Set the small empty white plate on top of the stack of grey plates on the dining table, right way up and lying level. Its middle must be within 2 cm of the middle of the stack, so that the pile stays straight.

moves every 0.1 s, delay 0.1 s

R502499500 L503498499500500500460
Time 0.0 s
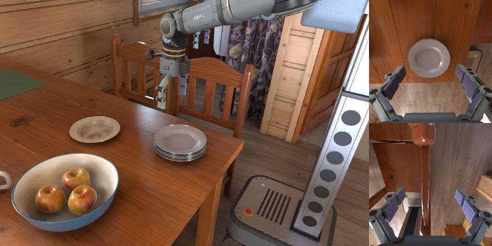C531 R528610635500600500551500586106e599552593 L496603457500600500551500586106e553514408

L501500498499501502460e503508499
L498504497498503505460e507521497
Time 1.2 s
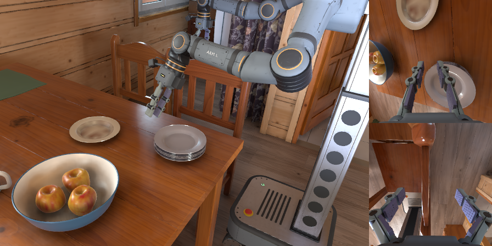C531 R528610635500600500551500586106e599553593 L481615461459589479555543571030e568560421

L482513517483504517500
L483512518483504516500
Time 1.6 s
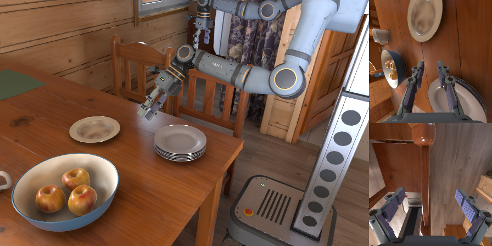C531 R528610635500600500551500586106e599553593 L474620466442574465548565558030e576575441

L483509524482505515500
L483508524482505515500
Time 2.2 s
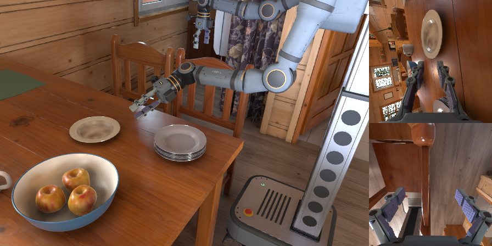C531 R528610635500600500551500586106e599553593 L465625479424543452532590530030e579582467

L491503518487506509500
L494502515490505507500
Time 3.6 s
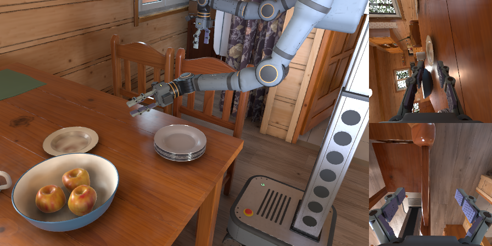C531 R528610635500600500551500586106e599553593 L461626486416526452523597513030e576581477

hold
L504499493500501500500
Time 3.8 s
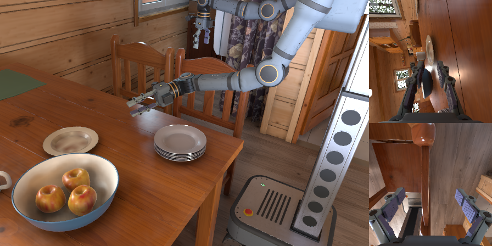C531 R528610635500600500551500586106e599553593 L461626486416526452523597513030e576581477

L506499486
L508499478500502500500
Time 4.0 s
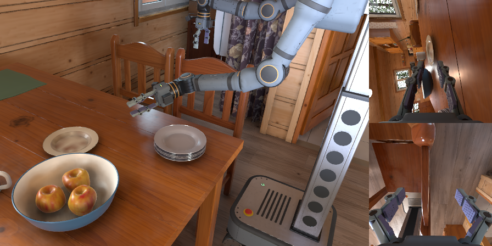C531 R528610635500600500551500586106e599553593 L462626485416526452523597513030e576581476

L508499474500503500500
L504501469501504499500
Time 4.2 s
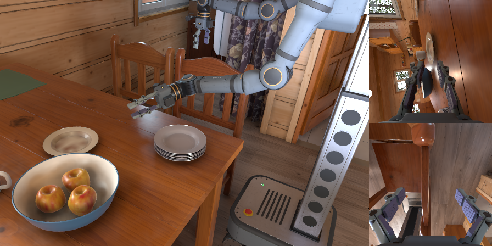C531 R528610635500600500551500586106e599553593 L463626481415526453523597513030e578582473

L499504466501505499500
L487508466501506498500
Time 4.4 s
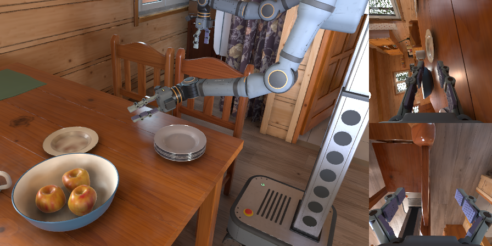C531 R528610635500600500551500586106e599553593 L463626475414527456524596513030e581582467

L476512468500506498500
L468513473501506498500
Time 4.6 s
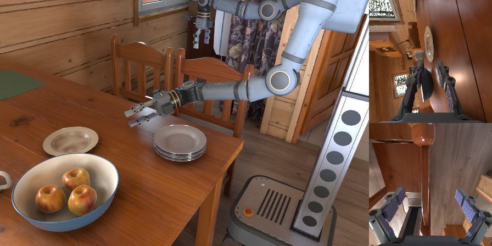C531 R528610635500600500551500586106e599553593 L461628469413528459526596512030e580582462

L466513478501506498500
L468511483501505499500
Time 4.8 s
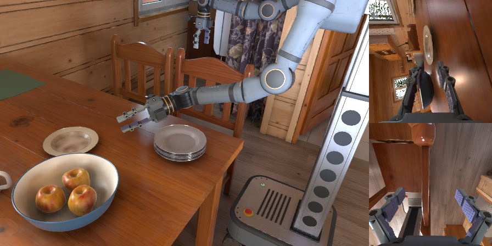C531 R528610635500600500551500586106e599553593 L455631465412529462527596511030e575580459

L470510486501504499500
L474507489
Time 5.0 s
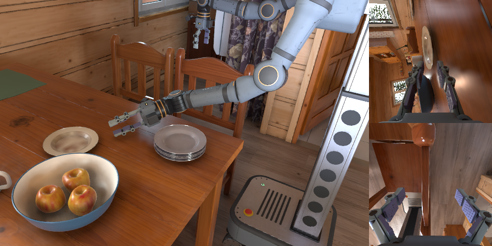C531 R528610635500600500551500586106e599553593 L449633462411530465528596511030e570578459

L477505491
L481503493
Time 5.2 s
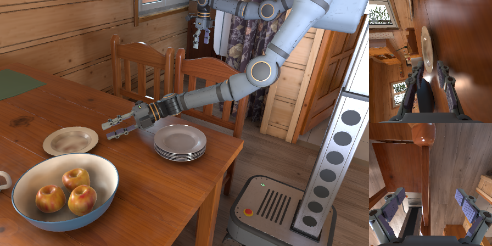C531 R528610635500600500551500586106e599553593 L444635460411530466528595511030e564576461

L484502494
L486500495
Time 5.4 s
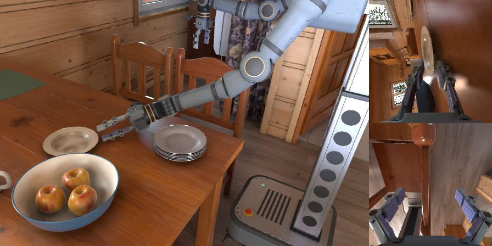C531 R528610635500600500551500586106e599553593 L440635458411530467528595511030e559574463

L488499495
L489498496
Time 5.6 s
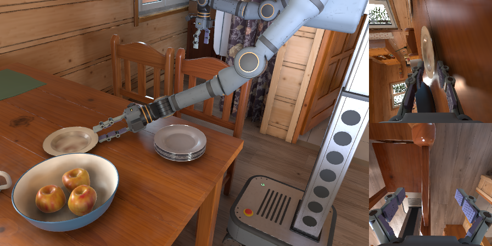C531 R528610635500600500551500586106e599553593 L437636457411530467528595511030e555571465

L492498497
hold
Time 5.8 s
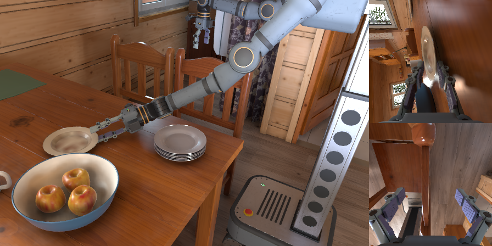C531 R528610635500600500551500586106e599553593 L435636457411530467528595511030e551568467

hold
L502498500
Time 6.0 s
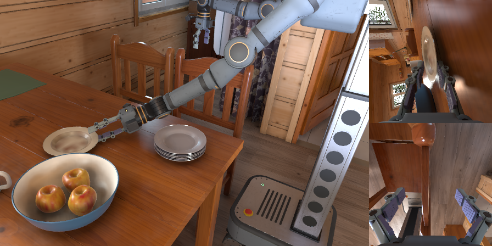C531 R528610635500600500551500586106e599553593 L434636456411530467528595511030e547565469

hold
hold
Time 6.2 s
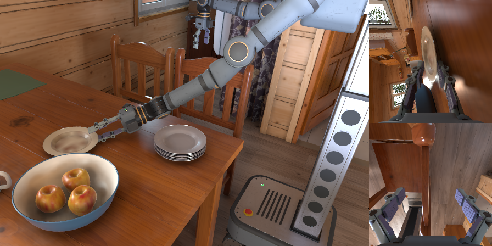C531 R528610635500600500551500586106e599553593 L434636456411530467528595511030e547565470

L502497500500500500470
hold
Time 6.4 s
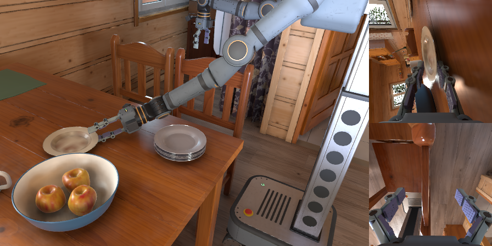C531 R528610635500600500551500586106e599553593 L434636456411530467528595511030e546564470

hold
hold
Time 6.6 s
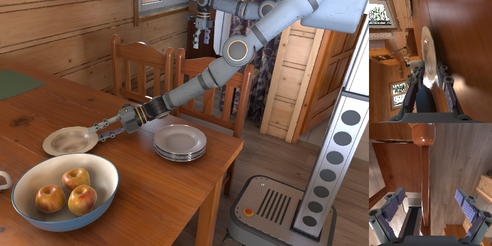C531 R528610635500600500551500586106e599553593 L434636456411531467528595511021e546564470

hold
hold
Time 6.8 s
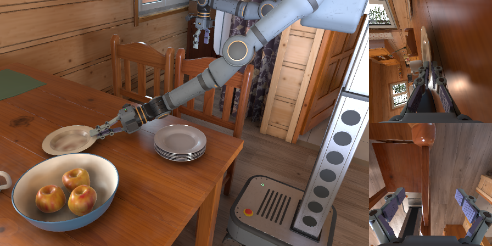C531 R528610635500600500551500586106e599553593 L434636456411531467529595511004e546564470

hold
hold
